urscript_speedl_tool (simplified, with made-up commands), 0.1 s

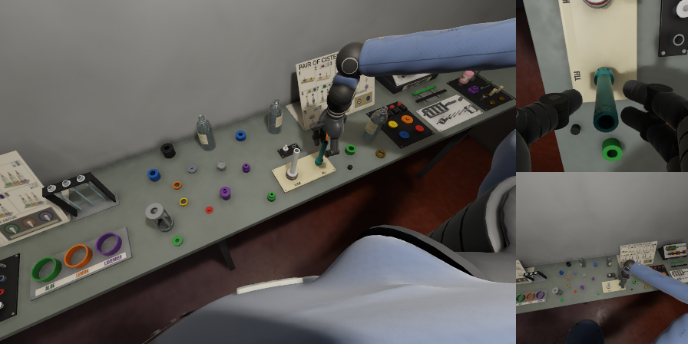R 254 754 606, 2 100 1, -29 0 96, 41, tips 0 -32 177, 15 31 178, -15 32 178. Base. Head -21 57. Camera 891, 0 84 54, 100 0 0

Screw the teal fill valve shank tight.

speedl(in_tool([0.003, 0.001, 0.060, -0.15, -0.46, -1.30]), a=5)
rq_move(187)
set_thumb([0.000, 0.000, 0.000])
set_index([0.000, 0.000, 0.000])
set_middle([0.000, 0.000, 0.000])
set_base([0.000, 0.000, 0.00])
set_head([0.00, 0.00])
